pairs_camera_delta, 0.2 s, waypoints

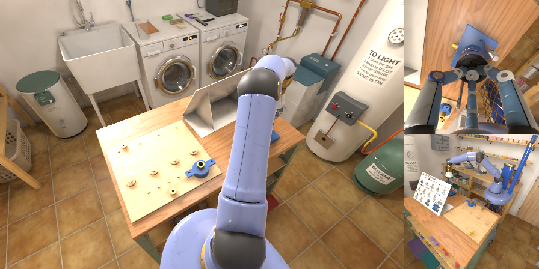R 291 -72 887, -1 65 76, 48 67 -57, 19, tips 0 -17 146, 17 8 147, -13 9 145. Base. Head -29 49. Camera 755, 0 -66 -75

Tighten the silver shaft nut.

position x=+1 y=+0 z=+0 rotation rx=+0.0 ry=+4.1 rz=+4.6 grip=-15 thumb thumb_x=+0 thumb_y=+25 thumb_z=-14 index index_x=-35 index_y=-17 index_z=-25 middle middle_x=+27 middle_y=-17 middle_z=-20 | base forward=+0 left=+0 turn_left=+0.0
